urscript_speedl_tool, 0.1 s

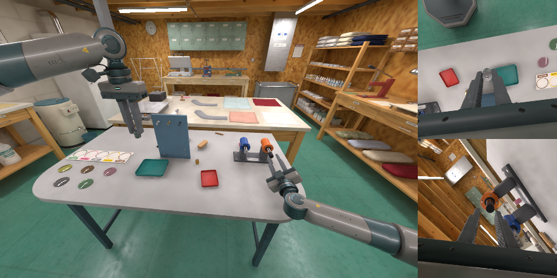R 332 463 553, 10 0 100, -74 67 7, 34. L -267 240 452, 0 100 0, -99 0 12, 21. Base. Camera 587, 0 53 85, 100 0 0

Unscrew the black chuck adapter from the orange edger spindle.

speedl(in_tool([0.005, 0.007, 0.086, 0.00, 0.00, 0.12]), a=5) # right
rq_move(188) # right
speedl(in_tool([0.000, 0.000, 0.000, 0.00, 0.00, 0.00]), a=5) # left
rq_move(255) # left
set_base([0.000, 0.000, 0.00])
